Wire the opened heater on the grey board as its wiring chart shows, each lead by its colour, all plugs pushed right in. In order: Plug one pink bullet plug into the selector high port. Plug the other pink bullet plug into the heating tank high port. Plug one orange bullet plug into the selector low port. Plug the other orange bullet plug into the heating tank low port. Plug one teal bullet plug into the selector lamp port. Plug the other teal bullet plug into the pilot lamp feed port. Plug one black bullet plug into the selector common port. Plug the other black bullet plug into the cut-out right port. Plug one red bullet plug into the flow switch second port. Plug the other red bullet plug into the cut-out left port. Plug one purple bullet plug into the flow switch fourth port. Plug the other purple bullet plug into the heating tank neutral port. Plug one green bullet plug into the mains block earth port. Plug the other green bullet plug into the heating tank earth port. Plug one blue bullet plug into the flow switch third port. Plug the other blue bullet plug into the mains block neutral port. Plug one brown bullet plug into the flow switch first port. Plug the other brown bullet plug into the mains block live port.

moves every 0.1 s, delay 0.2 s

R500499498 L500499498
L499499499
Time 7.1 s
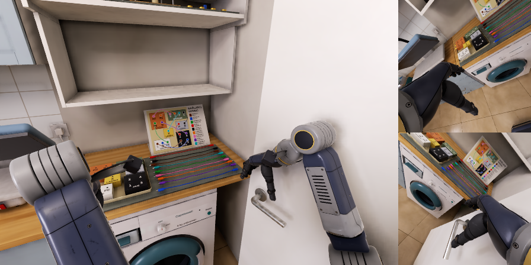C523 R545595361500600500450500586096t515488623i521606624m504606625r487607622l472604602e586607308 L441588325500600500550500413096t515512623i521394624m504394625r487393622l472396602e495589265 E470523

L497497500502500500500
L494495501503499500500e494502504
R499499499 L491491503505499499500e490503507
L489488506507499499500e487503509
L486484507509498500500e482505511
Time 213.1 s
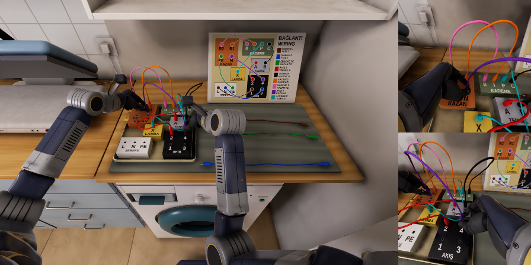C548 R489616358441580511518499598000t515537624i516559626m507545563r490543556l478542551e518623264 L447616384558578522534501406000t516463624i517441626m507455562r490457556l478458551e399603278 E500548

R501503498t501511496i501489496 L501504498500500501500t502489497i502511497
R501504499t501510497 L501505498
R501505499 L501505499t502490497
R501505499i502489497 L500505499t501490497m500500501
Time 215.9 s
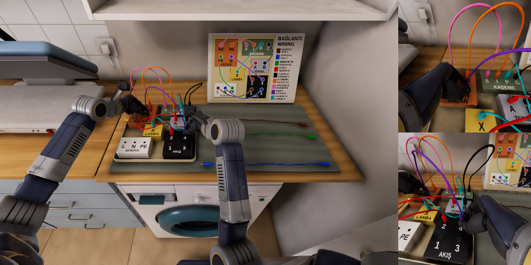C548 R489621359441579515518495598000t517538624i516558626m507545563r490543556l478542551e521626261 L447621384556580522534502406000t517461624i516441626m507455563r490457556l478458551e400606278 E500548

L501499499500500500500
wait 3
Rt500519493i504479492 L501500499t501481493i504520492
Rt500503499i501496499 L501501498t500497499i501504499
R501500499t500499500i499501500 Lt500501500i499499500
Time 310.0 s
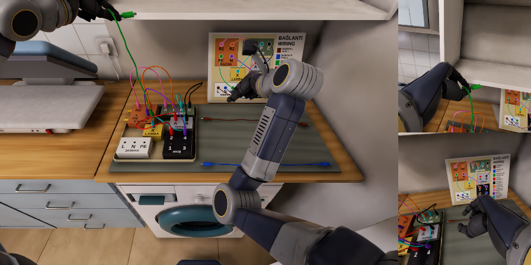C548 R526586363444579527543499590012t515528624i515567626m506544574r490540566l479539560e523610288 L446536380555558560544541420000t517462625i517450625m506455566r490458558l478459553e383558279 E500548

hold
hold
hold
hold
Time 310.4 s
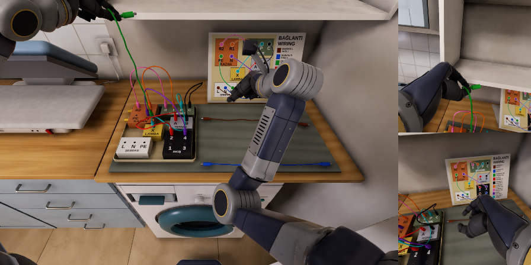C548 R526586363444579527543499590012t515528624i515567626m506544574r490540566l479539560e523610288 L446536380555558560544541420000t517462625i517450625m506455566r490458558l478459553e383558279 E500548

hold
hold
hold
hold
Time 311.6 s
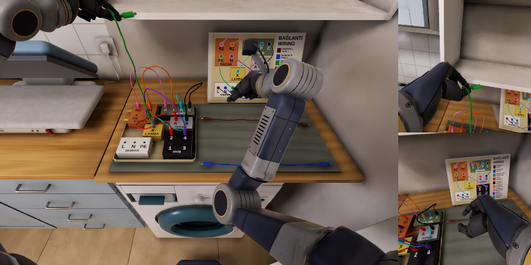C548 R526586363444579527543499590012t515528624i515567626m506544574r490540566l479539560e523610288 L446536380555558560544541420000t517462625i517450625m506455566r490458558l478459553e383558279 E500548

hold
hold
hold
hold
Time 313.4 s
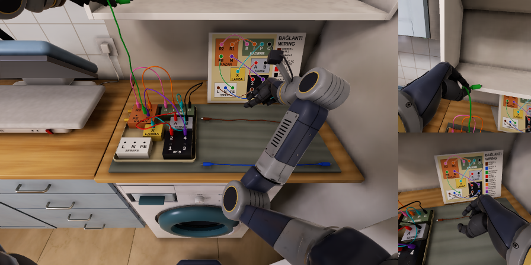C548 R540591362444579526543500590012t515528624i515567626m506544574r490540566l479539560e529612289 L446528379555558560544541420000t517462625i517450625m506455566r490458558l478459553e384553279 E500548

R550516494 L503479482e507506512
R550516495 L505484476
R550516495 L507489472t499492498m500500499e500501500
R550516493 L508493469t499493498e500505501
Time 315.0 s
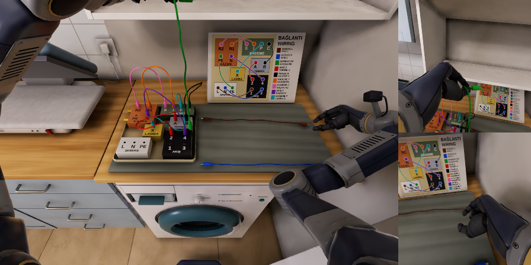C548 R602611356444579526543500590012t515528624i515567626m506544574r490540566l479539560e560611295 L489521352555558560544541420000t516461624i517449625m506456566r490458558l478459553e405546301 E500548

L544513506e535495515
L544514507t499492498i501509497e536496513
L544515508e537500512
L543515509e538502510
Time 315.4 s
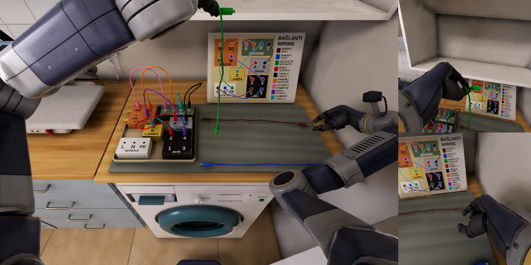C548 R602611356444579526543500590012t515528624i515567626m506544574r490540566l479539560e560611295 L507526354555558560544541420000t516461624i517449625m506456565r490458558l478459553e420541308 E500548

L543514510t500490497i502510497m500500499r499500499l500500499e538503508
L543514509t500489496i502511496r499499498e539504506
L543515509t500487495i502513495m500499498l500500498e539505504
L542515509t500484495i502514494e539507502
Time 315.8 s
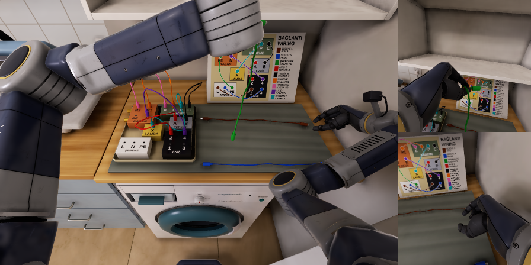C548 R602611356444579526543500590012t515528624i515567626m506544574r490540566l479539560e560611295 L527533359555558560544541420000t516461625i517450625m506456565r490458558l478459553e438541312 E500548

R499499499 L540514509t500483494i503515493r500500499e538508500
L535515508e534507498
L529516507
L519516505t503484494l501499500
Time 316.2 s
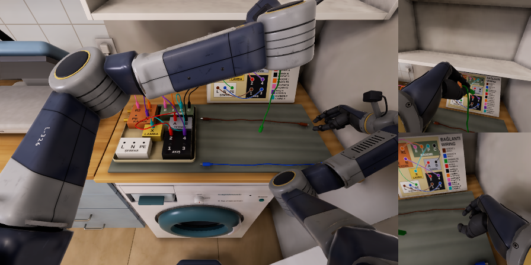C548 R602611356444579526543500590012t515528624i515567626m506544574r490540566l479539560e559611295 L549541364555559560544541420000t514460624i519452625m506455563r490457556l478459551e455544313 E500548

L511517504i503515494
L507516503
L505514502
L504512501
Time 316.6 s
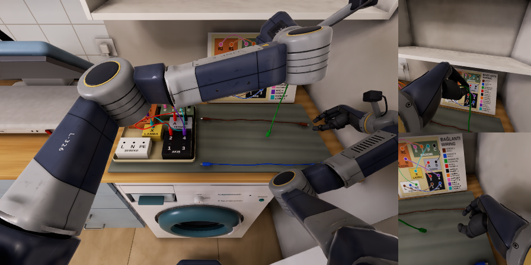C548 R601611356444579526543500590012t515528624i515567626m506544574r490540566l479539560e559611295 L557549367555558560544541420000t513460624i517451625m506455563r490457556l478458551e464548312 E500548

L503510501t503488497i502511496
L501505500t503489497i502509496
Lt503487496i502511496
Lt503485495i502512495
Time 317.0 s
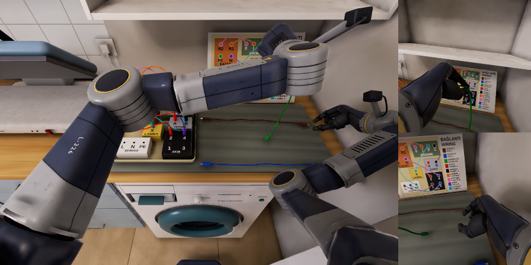C548 R601611356444579526543500590012t515528624i515567626m506544574r490540566l479539560e559611295 L559554368555558560544541420000t513461625i517452625m506455563r490457556l478458551e466551312 E500548

Lt503484495i502515494
Lt503483494i502516493
Li503516493
R498499499 L498499498
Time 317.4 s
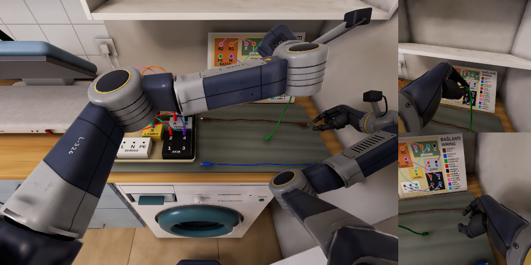C548 R602611356444579526543500590012t515528624i515567626m506544574r490540566l479539560e559611295 L559554368555558560544541420000t513460625i518452625m506455563r490457556l478458551e467551312 E500548

L497499498t503487496i500510496
Lt504485495i502512495
R498499499 Lt504484494i502514494
Lt504482494i503515493
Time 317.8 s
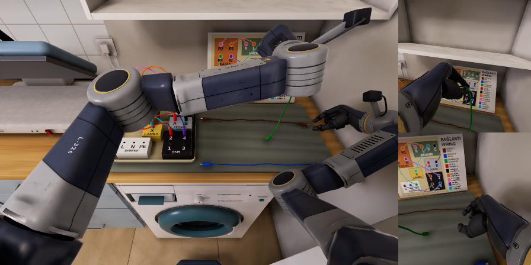C548 R601611356444579526543500590012t515528624i515567626m506544574r490540566l479539560e559611295 L559554368555558560544541420000t512460625i517452625m506455563r490457556l478458551e466551312 E500548

hold
hold
hold
L498500499
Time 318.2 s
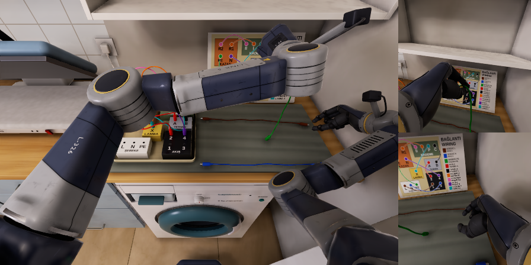C548 R601611356444579526543500590012t515528624i515567626m506544574r490540566l479539560e559611295 L559554368555558560544541420000t511459625i517452625m506455563r490457556l478458551e466551312 E500548

L495504498499501501500e495497501
L492509497497502502500e491499502
L490512497497502503500
L490515496497502504500
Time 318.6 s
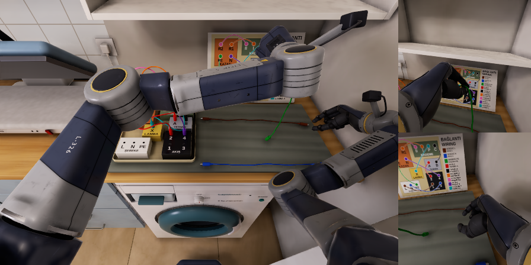C548 R601611356444579526543500590012t515528624i515567626m506544574r490540566l479539560e559611295 L558555368555560559543540419000t511459625i517451625m506455563r490457556l478458551e465551312 E500548

L488515496496502504500
L487515496495503504500
L484515496495504505500t505486495i503514494
L480514495494504506500t505490497i502509497
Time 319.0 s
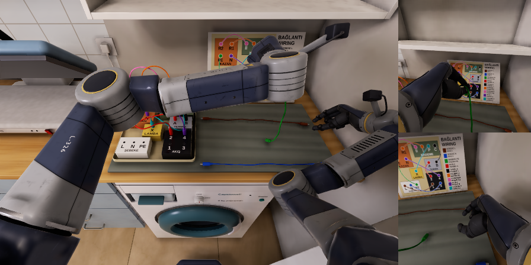C548 R601611356444579526543500590012t515528624i515567626m506544574r490540566l479539560e559611295 L553562366553566553538538415000t511459625i517451625m506455563r490457556l478458551e460552314 E500548

L478513495493504506500t504491497e479500502
L477513495493504506500t504489497i502511496e477498501
L477513495494504507500t504488496i502513495
L477513495494504507500t504486495i501513494
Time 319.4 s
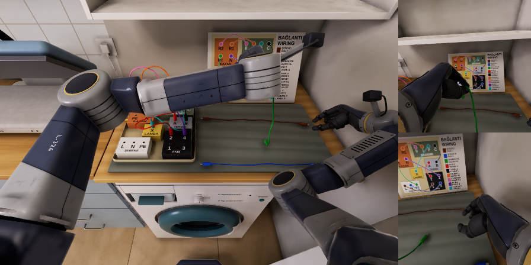C548 R601611356444579526543500590012t515528624i515567626m506544574r490540566l479539560e559611295 L545569365550575543529532410000t512459625i518451625m506455563r490457556l478458551e451554315 E500548

L477513495493504507500t503490497i500508497
L477513495492504507500t503491497m500500501r500500501l500501501
L477513496492504507500m500501501
L477514496493504507500e482501498
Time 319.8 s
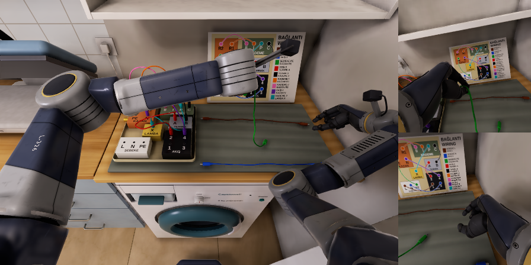C548 R601611356444579526543500590012t515528624i515567626m506544574r490540566l479539560e559611295 L535576362543584532520526406000t511459625i517451625m506455563r490457556l478458551e442555315 E500548

L477513496493505507500t504489497i501510496e481499497
L477513496492505507500t504491497i501508497e484501497
L477514496492505507500m500500501e486504497
L478514497493505507500l501500501e487503497
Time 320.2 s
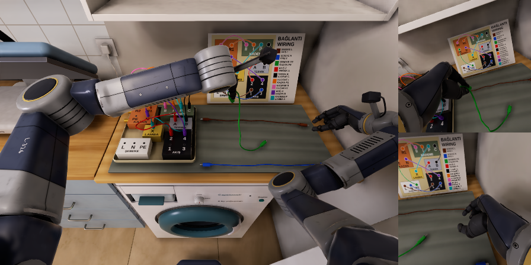C548 R601612356444579526543500590012t515528624i515567626m506544574r490540566l479539560e559611295 L525583361536591519511516402000t511460625i517452625m506456564r490457557l478459552e433556314 E500548

L478514497493504508500e488502497
L478514496493504507500e490500497
L482511497494504506500e490500497
L487507498495503504500r500501500e494501498
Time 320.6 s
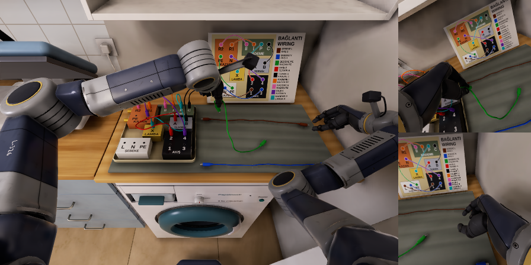C548 R601611356444579526543500590012t515528624i515567626m506544574r490540566l479539560e559611295 L515590359526596506503506400000t511460625i517452625m506456565r490457557l478459552e427557312 E500548

L493504498e497501499
L497500499500500501500e499503500
Le502502501
L500500498
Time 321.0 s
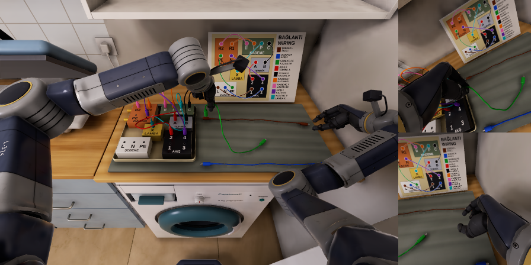C548 R601611356444579526543500590012t515528624i515567626m506544574r490540566l479539560e560611295 L510592358521598500499500400000t511460625i517452625m506456565r490458558l479459553e424556311 E500548

hold
hold
hold
hold
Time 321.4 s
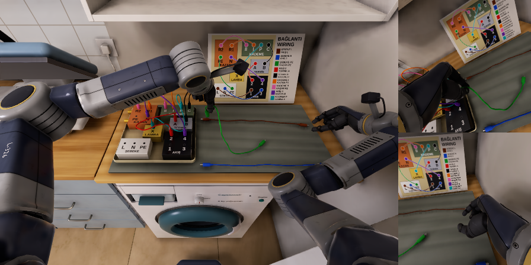C548 R601612356444579526543500590012t515528624i515567626m506544574r490540566l479539560e559612294 L510594358521598500499500400000t511460625i517452625m506456565r490458558l478459553e424558311 E500548

hold
R494499498501496495500
R488500498501492490500
R484502499502490488500 L499499499
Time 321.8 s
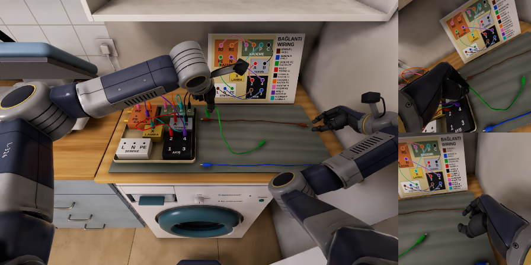C548 R601612356444579526543500590012t515528624i515567626m506544574r490540566l479539560e559612294 L510594358521598500499500400000t511460625i517452625m506456565r490458558l478459553e424558311 E500548

R482502499503489487500
R481502499502488486500
R481502498502488486500
R481502498503488486500
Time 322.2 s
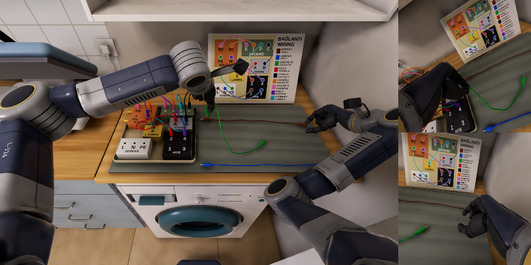C548 R596613356456587521529491595012t515528624i515567626m506544574r490540566l479539560e557615291 L510594358521598500499500400000t511460625i517452625m506456565r490458558l479459553e424558311 E500548

R480502498503488486500e491509494
R480502498502489486500
R480503499502489486500
R481503498502488486500
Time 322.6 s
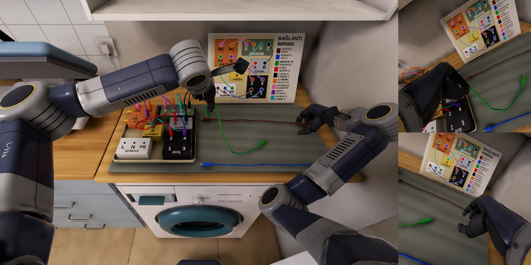C548 R587614355475595518505483598012t515528624i515567626m506544574r490540566l479539560e553618288 L510593358521598500499500400000t511460625i517452625m506456565r490458558l478459553e424558312 E500548

R481503497502488487500
R480503498503489487500
R480503498503489486500
R481503497502488486500
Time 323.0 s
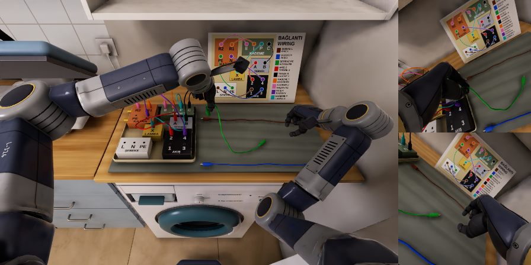C548 R580616355490598517486482597012t515528624i515567626m506544574r490540566l479539560e551622283 L510593358521598500499500400000t511460625i517452625m506456565r490458558l478459553e424558311 E500548

R481503497502488487500
R480504498502488487500
R481504497502488486500
R482504497503489486500
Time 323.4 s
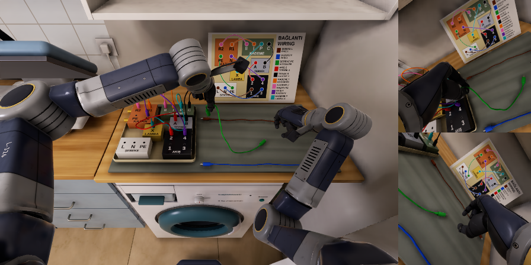C548 R571618354510597521462484591012t515528624i515567626m506544574r490540566l479539560e549625278 L510593358521598500499500400000t511460625i517452625m506456565r490458558l478459553e424558312 E500548

R482505497503489486500
R483506497502488486500
R485507497502489487500
R489506497502492491500
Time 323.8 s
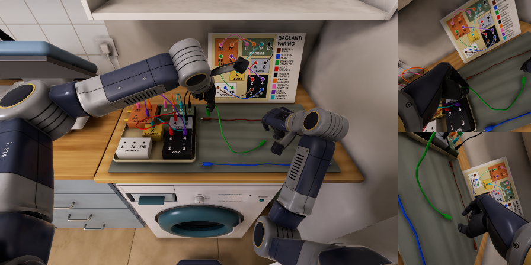C548 R564620354527592528444491582012t515528624i515567626m506544574r490540566l479539560e548629272 L510593358521598500499500400000t511460625i517452625m506456565r490458558l478459553e424558312 E500548

R493506498501494494500
R495508498501495494500
R496511497501495494500
R497507498
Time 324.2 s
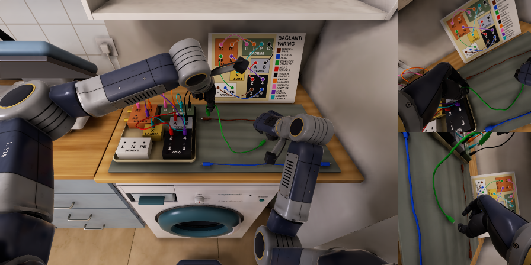C548 R560622353535587534434497575012t515528624i515567626m506544574r490540566l479539560e548631267 L510593358521598500499500400000t511460625i517452625m506456565r490458558l478459553e424558312 E500548

hold
hold
hold
hold
hold
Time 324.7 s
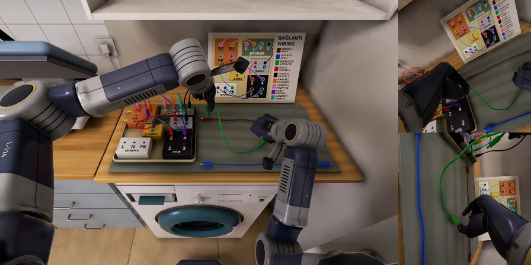C548 R559625353538585536431500572012t515528624i515567626m506544574r490540566l479539560e548632264 L510593358521598500499500400000t511460625i517452625m506456565r490458558l478459553e424558312 E500548

R501499499
hold
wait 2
R500505499505500495500
R499511499509500490500
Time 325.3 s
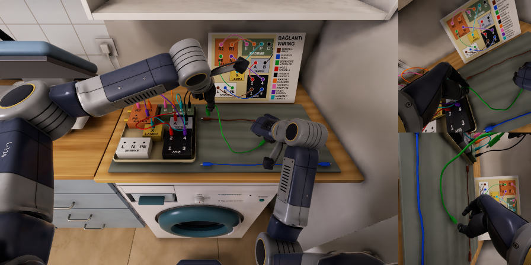C548 R559625353538585536431500572012t515528624i515567626m506544574r490540566l479539560e548632264 L510593358521598500499500400000t511460625i517452625m506456565r490458558l478459553e424558312 E500548

R498515498512500488500
R499517498513500487500
R499517498511500488500
R498514498509500491500
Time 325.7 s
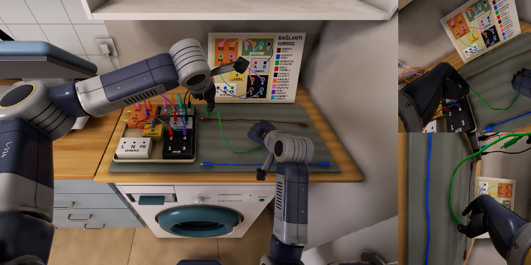C548 R559630354550573547431500573012t515528624i515567626m506544574r490540566l479539560e549635253 L510593358521598500499500400000t511460625i517452625m506456565r490458558l478459553e424558312 E500548

R499508498506500495500
hold
R500502499
Ri500499500
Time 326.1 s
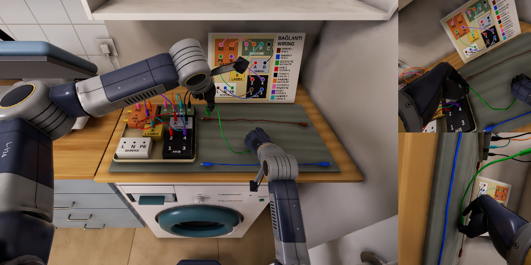C548 R559634354558561555431500573012t514528624i515567626m506544574r490540566l479539560e551636240 L510593359521598500499500400000t511460625i517452625m506456565r490458558l479459553e424558312 E500548

Rt500503500i500496500 Lt504489497i501509496
Rt501504500i501495500 Lt504486496i502512495m500500499r500499499l500500499
Ri501494500 Lt504485496
Rt501504500i501493499 Lm500499498l500499499
Ri501492499 Li502513495r500499499
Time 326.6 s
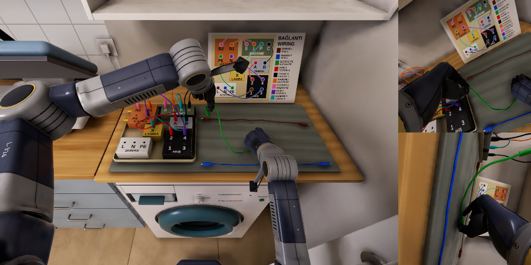C548 R559634354558561555431499573011t514529624i515566626m506543574r490540566l479539560e551636240 L510593359521598500499500400000t511460625i517452625m506456565r490458558l478459553e424558312 E500548

Rt500503500i501491499 Lt505486495
Rt500504500
Rt500504500i501491499
Rt500504500i501490499
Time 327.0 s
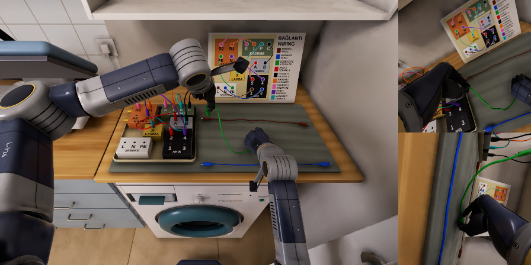C548 R559634354557561555431499573006t515532624i515563626m506543574r490540566l479539560e552636240 L510593359521598500499500400000t512458625i519453625m506455563r490457557l478458551e424558312 E500548

Rt500499500i501490498
Rt501508497i502486495m500500499r500500499l500500499 Ll500500499
Rt502518493i504478490m500500497r500500497l500500497
R502501498t504527489i506473487l501500497
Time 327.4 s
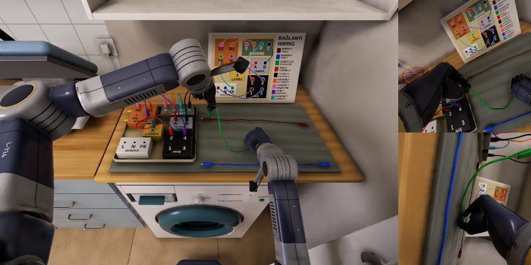C548 R559634354557560555431499572002t515535625i515560627m506543574r490540566l479539560e552636240 L510593358521598500499500400000t512458624i521454624m506455563r490457556l478458551e424558312 E500548

R502496499498502502500i505473487m500500497r500500497
R502490499497504504500m500500497r500500497l501501498 L500501499500500501500
R503485500498505505500t503521492i504477490m500500497l501500498 L500508499500500504500
R505484500498506506500t502514495i502484494m500500497r500500497l500500498 L501516499500500507500e510499503
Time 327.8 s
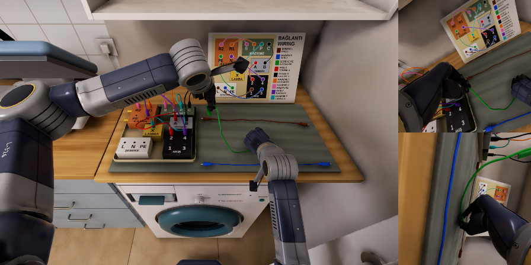C548 R559634354557561555431499573000t515536624i516557626m506544572r490540563l479539557e551636241 L510593358521598500499500400000t512458624i521454624m506455563r490457556l478458551e424558312 E500548

R509486501497508507500t502511497i501487496m500500497r500500497l500500498 L501521499500500509500e514499504
R514489502496509508500m500500497l500500498 L501522499500500511500e515500504
R519493503496509509500m500500497r500501497l500501498 L500524499500500511500e516502504
R523495503496509510500t503513496m500500497l500501498 L501524499500500510500e515503503
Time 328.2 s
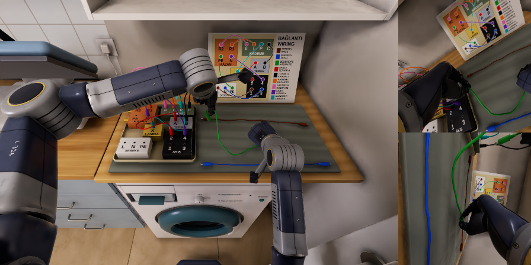C548 R561629354556568547438497578000t514535624i517557626m506544568r490540560l479539555e550635248 L510598359513599500499500400000t512458624i521454624m506455563r490457556l478458551e428558313 E500548

R524496503497509510500e496496524 L501523499500500510500
R525496504497510510500e497492521 L501523499500500511500
R524496504496510510500i502488496m500501498r499501499l500501499 L501523499500500511500
R525497503496510509500 L501523499500500511500
